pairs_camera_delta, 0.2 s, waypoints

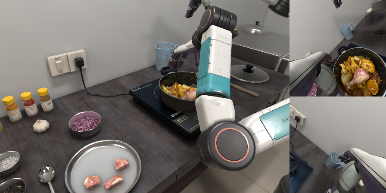R 233 -351 887, 0 84 55, -63 -43 65, 93, tips 15 -10 122, 21 103 119, 4 105 123, -13 105 119, -28 101 98. L 154 -87 716, 0 84 55, 48 48 -73, 93, tips 15 10 122, 21 -104 119, 4 -105 123, -13 -105 119, -28 -102 98. Camera 538, 1 -84 -55

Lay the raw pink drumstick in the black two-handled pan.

R: position x=+0 y=+1 z=-2 rotation rx=+0.1 ry=+0.0 rz=+0.0 | L: position x=-32 y=+4 z=-35 rotation rx=-0.1 ry=+0.0 rz=+0.1 thumb thumb_x=+0 thumb_y=+0 thumb_z=+0 index index_x=+0 index_y=+0 index_z=+0 middle middle_x=+0 middle_y=+0 middle_z=+0 ring ring_x=+0 ring_y=+0 ring_z=+0 little little_x=+0 little_y=+0 little_z=+0
